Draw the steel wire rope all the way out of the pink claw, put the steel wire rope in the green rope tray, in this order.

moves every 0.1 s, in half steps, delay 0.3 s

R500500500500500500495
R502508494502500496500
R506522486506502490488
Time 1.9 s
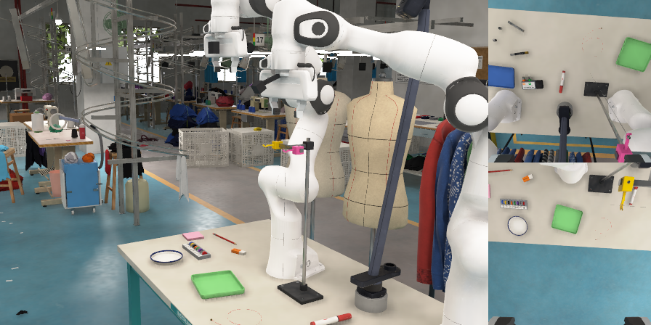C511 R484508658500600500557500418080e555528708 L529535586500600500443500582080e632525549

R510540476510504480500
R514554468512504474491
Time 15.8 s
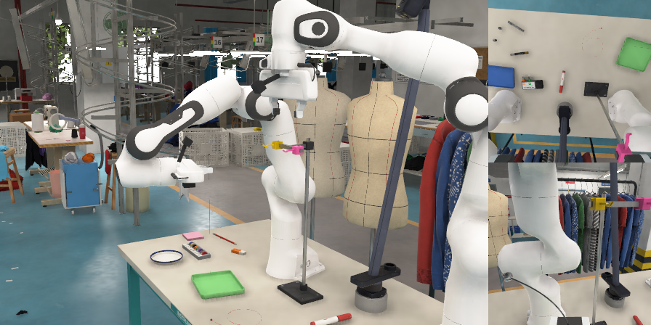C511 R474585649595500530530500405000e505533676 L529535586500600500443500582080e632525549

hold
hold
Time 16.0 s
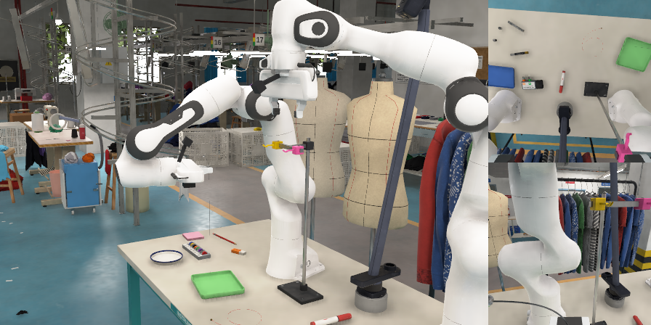C511 R474585649595500530530500405000e505533676 L529535586500600500443500582080e632525549

hold
hold
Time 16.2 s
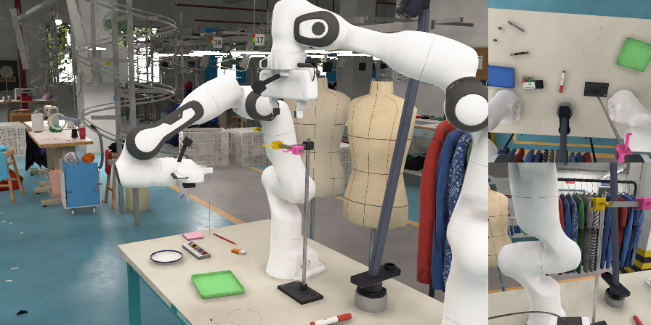C511 R474585649595500530530500405000e505533676 L529535586500600500443500582080e632525549

hold
R494512498
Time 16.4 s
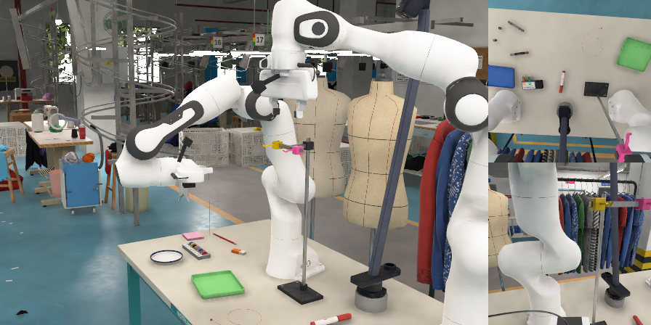C511 R474585649595500530530500405000e505533676 L529535586500600500443500582080e632525549

R490524498
R484530500
R480528506
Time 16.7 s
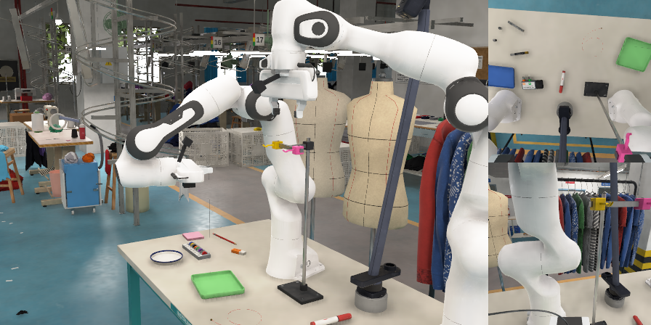C511 R474586648595500530530500405000e505534676 L529535586500600500443500582080e632525549

R476528518
R474524530
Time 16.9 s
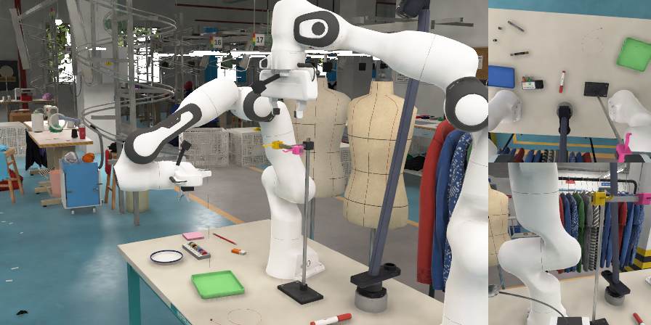C511 R472589648595500530530500405000e503535675 L529535586500600500443500582080e632525549

R476522540
R480524546
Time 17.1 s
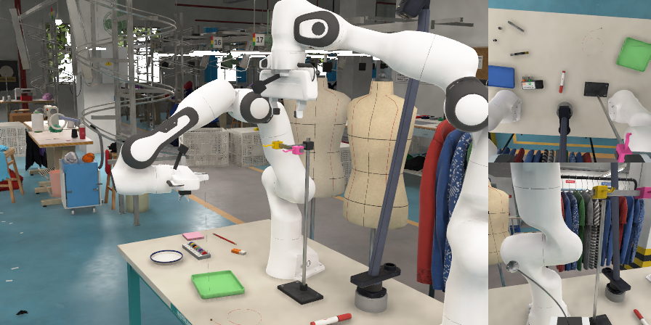C511 R469592650595500530530500405000e500536675 L529535586500600500443500582080e632525549

R486530550
R492538550
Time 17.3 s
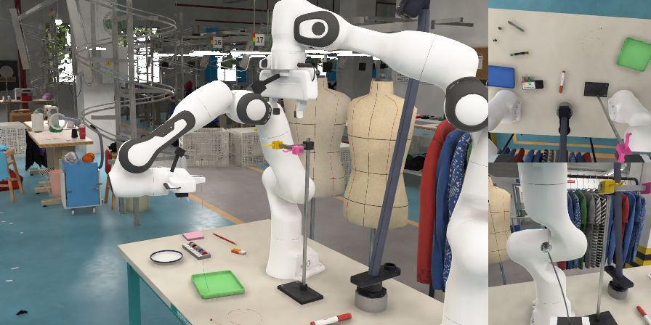C511 R467595655595500530530500405000e498537675 L529535586500600500443500582080e632525549

R500546548
R510552546
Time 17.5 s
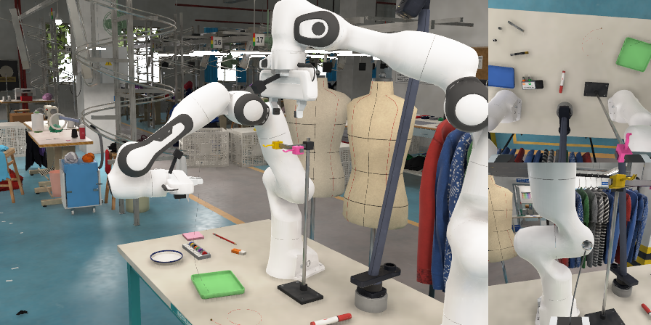C511 R465598660595500530530500405000e497538676 L529535586500600500443500582080e632525549

R526556540
R538558534
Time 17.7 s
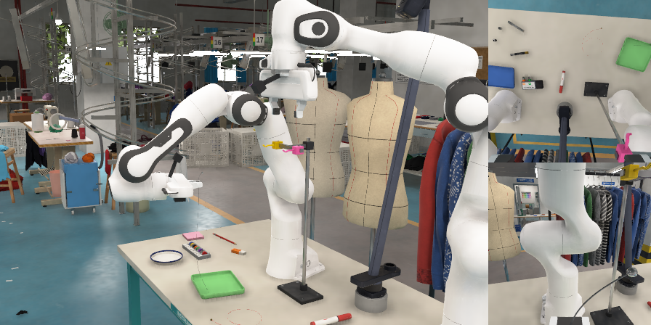C511 R465603666595500530530500405000e496538677 L529535586500600500443500582080e632525549

R550558520
R556556506
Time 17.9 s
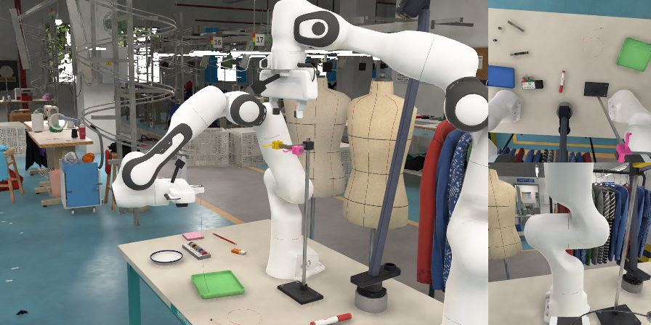C511 R467609670595499530530500405000e496538678 L529535586500600500443500582080e632525549

R556548492
R552540480
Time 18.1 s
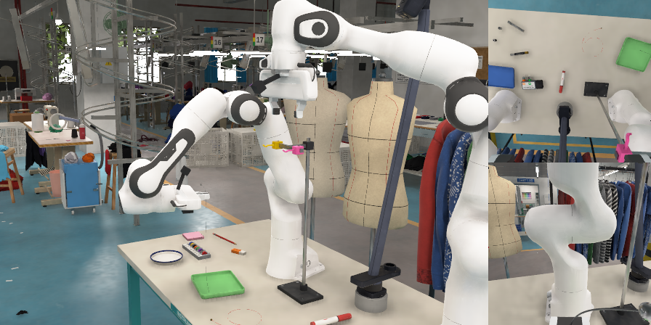C511 R473616673595499530530500405000e497537678 L529535586500600500443500582080e632525549

R542538468
R532536458498500504500
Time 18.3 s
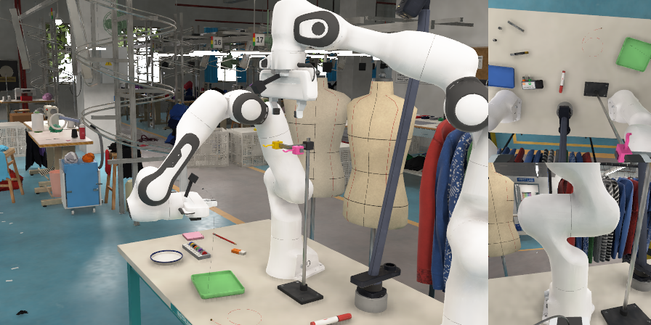C511 R479622672595499530530500405000e498537678 L529535586500600500443500582080e632525549

R518534454496500512500
R506534452492500522500
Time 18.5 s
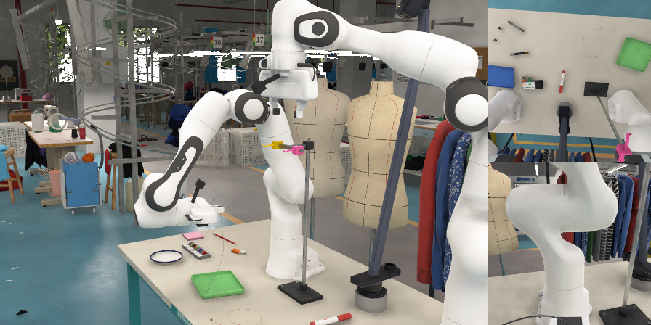C511 R484626669595499531531500405000e499537677 L529535586500600500443500582080e632525549

R494534454490500528500
R486534456490502532500
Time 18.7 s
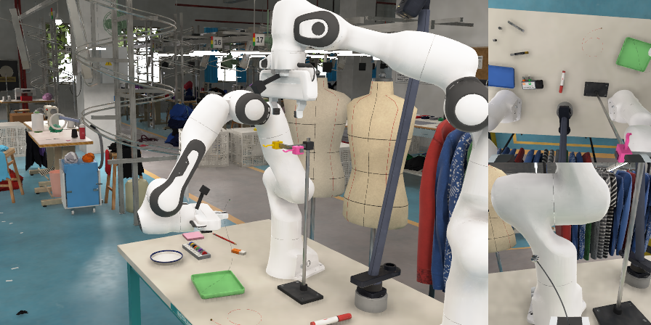C511 R487630664595503531531500405000e499537675 L529535586500600500443500582080e632525549

R476536462490502532500
R472538468490500532500
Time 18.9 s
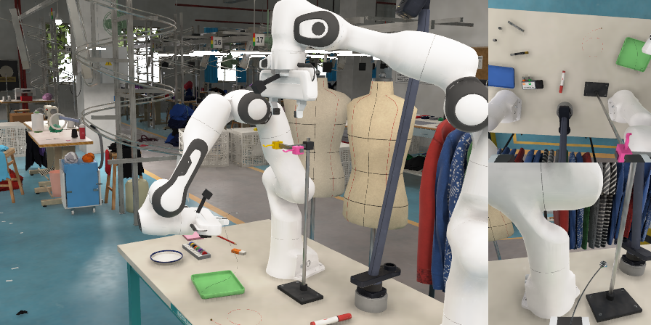C511 R486634659594514531531500405000e501536674 L529535586500600500443500582080e632525549

R466544480488500534500
R460548492488500534500
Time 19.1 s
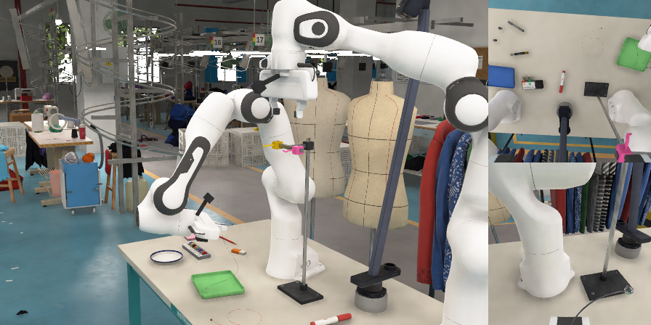C511 R484638654592526530531500405000e502536674 L529535586500600500443500582080e632525549

R460556508490502534500
R464562522490502534500
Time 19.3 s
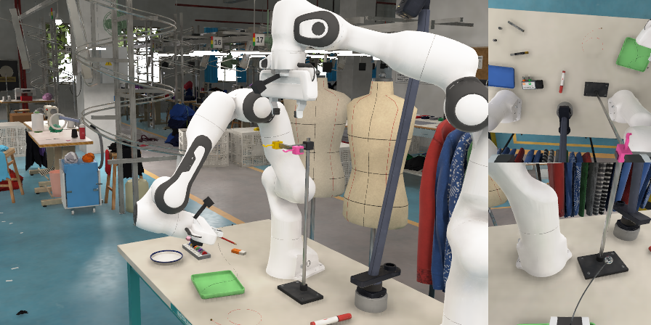C511 R480643651588538529531500405000e503535674 L529535586500600500443500582080e632525549

R470564532488500532500
R476568536488500532500
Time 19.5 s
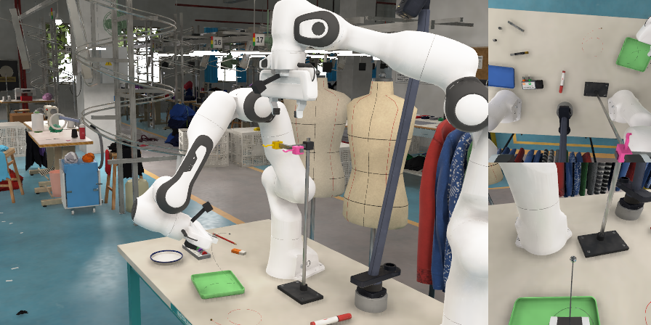C511 R476649652583550527531500405000e503535675 L529535586500600500443500582080e632525549

R486572540490500536500
R496574540490500536500
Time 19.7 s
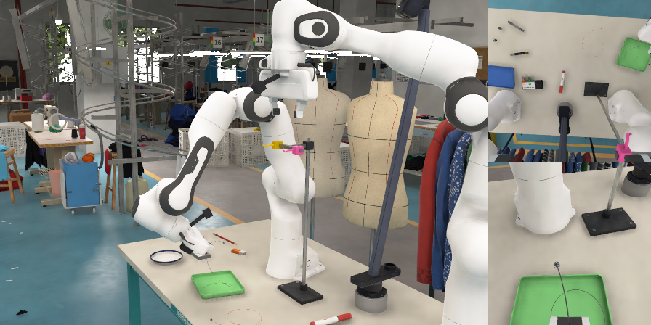C511 R472656655576560524530500405000e504534676 L529535586500600500443500582080e632525549

R506574536488500536500
R512574530490500534500
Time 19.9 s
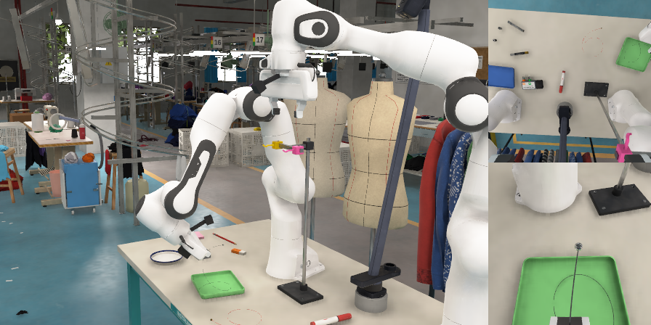C511 R470664659568570522530500405000e504534677 L529535586500600500443500582080e632525549

R514564522492500530500
R514552516492498526500
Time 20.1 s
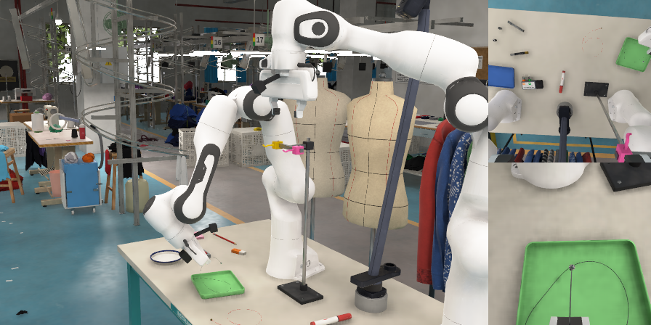C511 R471673663559578518530500405000e505534678 L529535586500600500443500582080e632525549

R512538512494498520500
R510528508496500514500
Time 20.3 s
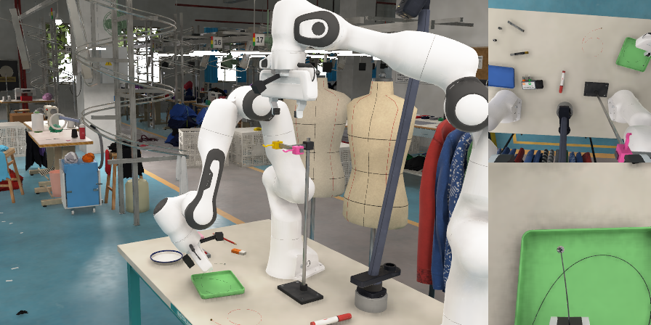C511 R472680665550585516530500405000e504534678 L529535586500600500443500582080e632525549

R504516504
R502504502498500504500
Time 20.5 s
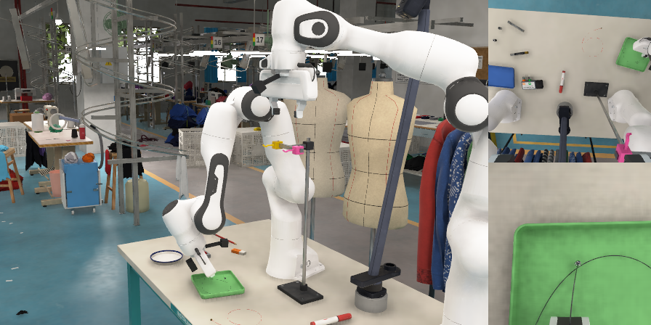C511 R474684667544589514531500405000e503534677 L529535586500600500443500582080e632525549

R500500500
hold
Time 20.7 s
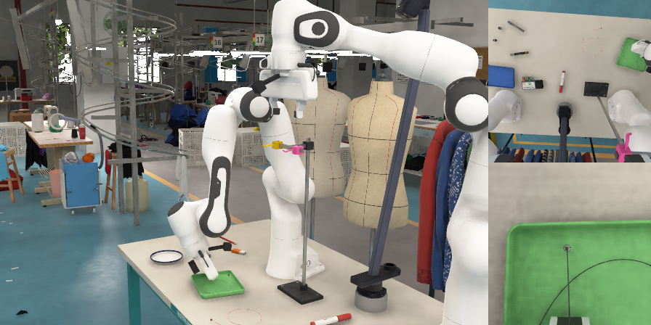C511 R474686667541590513531500405000e502535677 L529535586500600500443500582080e632525549

hold
hold
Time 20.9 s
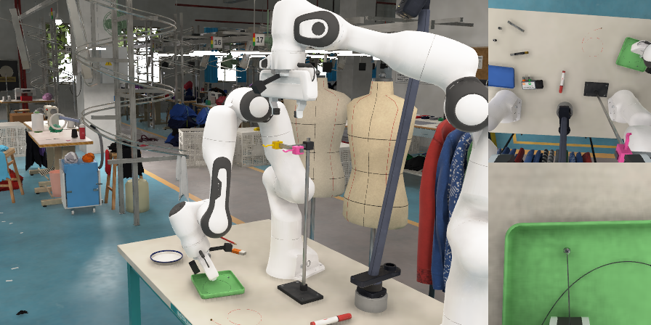C511 R474686667540591513531500405000e502535677 L529535586500600500443500582080e632525549

R500500500500500500516
hold
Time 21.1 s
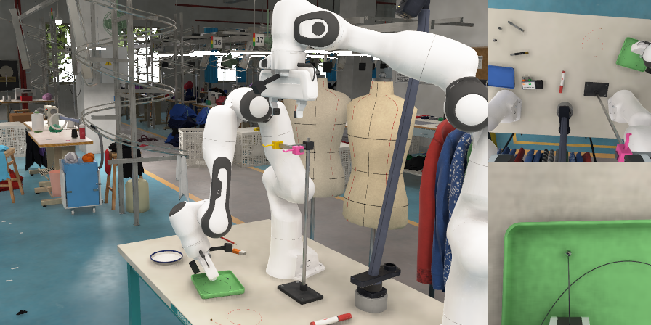C511 R474686667540591513531500405000e502535677 L529535586500600500443500582080e632525549

hold
hold
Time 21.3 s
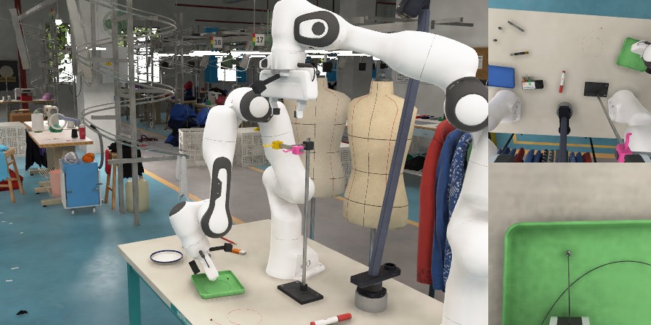C511 R474686667540591513531500405000e502535677 L529535586500600500443500582080e632525549

hold
hold
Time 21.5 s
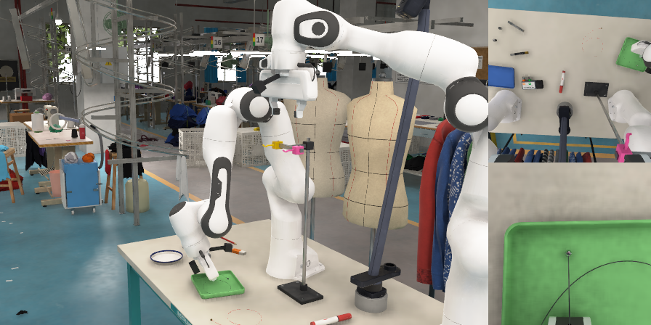C511 R474686667540591513531500405014e502535677 L529535586500600500443500582080e632525549

R500496500500500500504
R500484500
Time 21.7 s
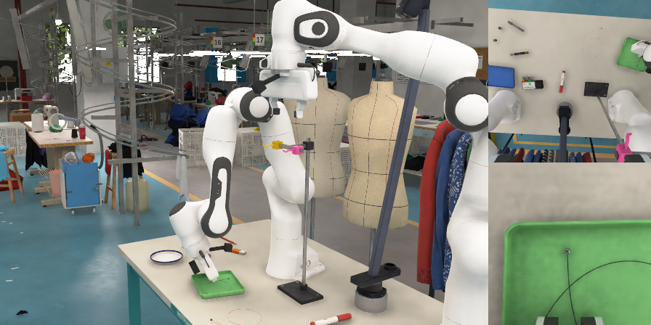C511 R474686667540591513531500405016e502535677 L529535586500600500443500582080e632525549

R500468500500500500530
R500442500
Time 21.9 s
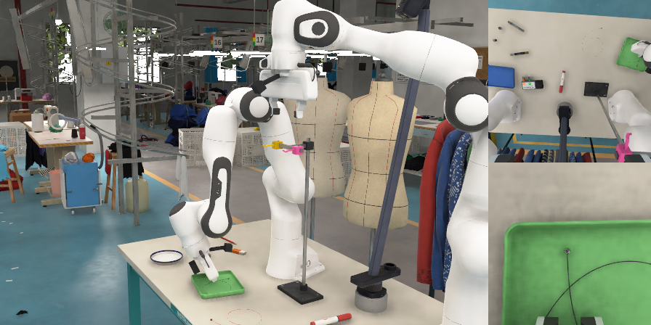C511 R474686667540591513531500405020e502535677 L529535586500600500443500582080e632525549

R500418500500500500540
R498406500500500500532
